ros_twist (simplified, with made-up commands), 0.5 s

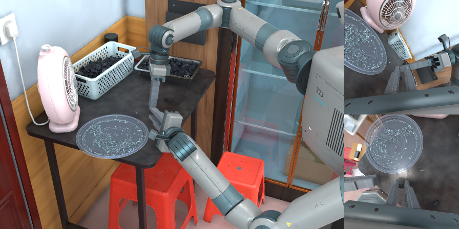R 462 -532 86, 18 9 -98, -26 -96 -13, 18. L 486 -447 104, 1 -99 -14, -31 -14 94, 15. Camera 905 760 993, -31 -76 -57, -93 37 0

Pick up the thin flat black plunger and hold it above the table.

right_twist: {linear: {x: 0.028, y: 0.038, z: 0.027}, angular: {x: 0.44, y: 0.03, z: -1.50}}
right_gripper: {position: 0.000}
left_twist: {linear: {x: 0.000, y: 0.000, z: 0.000}, angular: {x: 0.00, y: 0.00, z: 0.00}}
left_gripper: {position: 0.015}
